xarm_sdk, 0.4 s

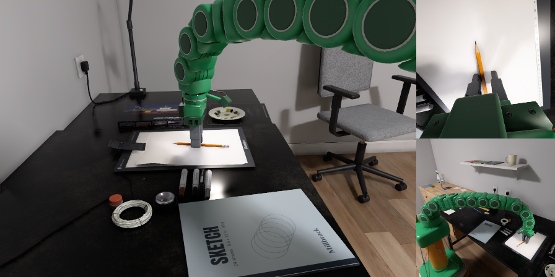R 514 -707 19, 1 -1 -100, -17 -99 1, 24. Camera 502 101 406, -3 -90 -43, -100 4 -2
arm.set_servo_cartesian([513.6, -706.9, 19.3, 179.5, -0.4, -9.8])
arm.set_gripper_position(216)

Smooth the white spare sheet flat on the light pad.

arm.set_servo_cartesian([514.4, -705.5, 33.4, 179.5, -0.5, -9.8])
arm.set_gripper_position(217)
